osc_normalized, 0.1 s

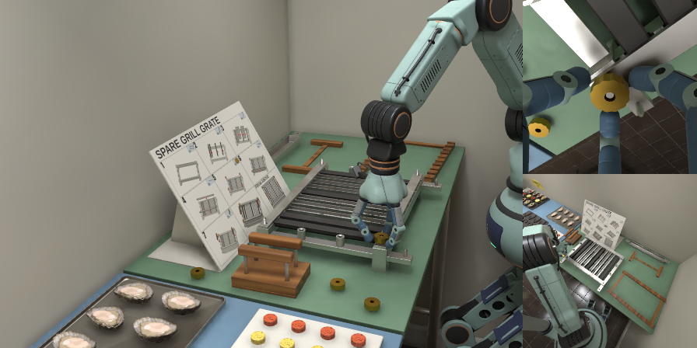R 356 359 79, 0 -1 -100, -100 -9 0, 36, tips 0 -26 146, 22 13 147, -23 13 147. Base. Camera 424 1450 664, 15 -91 -38, -99 -15 -4

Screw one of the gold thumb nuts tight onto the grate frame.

[0.000, 0.000, 0.000, -0.001, -0.002, 0.286, 0.50, 0.000, 0.000, 0.000, 0.000, 0.000, 0.000, 0.000, 0.000, 0.000, 0.000, 0.000, 0.000]
